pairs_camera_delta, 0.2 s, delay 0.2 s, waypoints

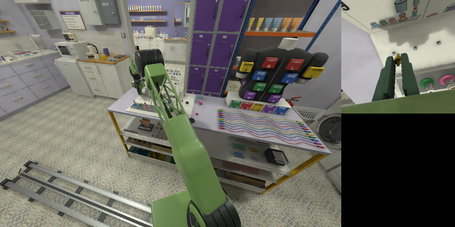R -300 -184 1131, 0 76 65, 96 18 -21, 13. Base. Head -16 40. Camera 1495, 0 -77 -64

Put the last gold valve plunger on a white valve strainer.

position x=+13 y=+30 z=-84 rotation rx=-0.1 ry=-0.3 rz=-0.3 grip=-2 | base forward=+0 left=+0 turn_left=+0.0 | head pan=-0.1 tilt=+0.0
